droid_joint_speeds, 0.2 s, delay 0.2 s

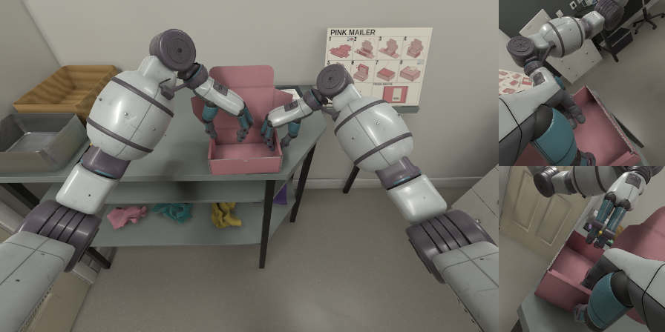R joints 78 24 -31 81 81 -88 -56, 799 -87 40, 2 13 -99, 2 99 14, 5, tips 22 43 152, 29 67 153, 6 70 153. L joints 80 22 -31 94 70 -98 -46, 760 65 117, 11 5 -99, 0 100 5, 55, tips 21 -20 153, 30 -96 155, 6 -95 155. Torso joints 395. Base. Head 0 46. Camera 230 0 527, 70 0 -72, 0 -100 0

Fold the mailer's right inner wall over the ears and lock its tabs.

[0.07, -0.04, -0.01, -0.15, -0.01, 0.00, -0.07, 1.00, 0.000, 0.000, 0.000, 0.000, 0.000, 0.000, 0.000, 0.000, 0.000, -0.05, -0.07, -0.03, 0.13, -0.11, 0.13, 0.07, 0.64, 0.000, -0.013, 0.000, 0.000, 0.016, 0.000, 0.000, 0.016, 0.000, 0.000, 0.000, 0.000, 0.00, 0.00, 0.00]
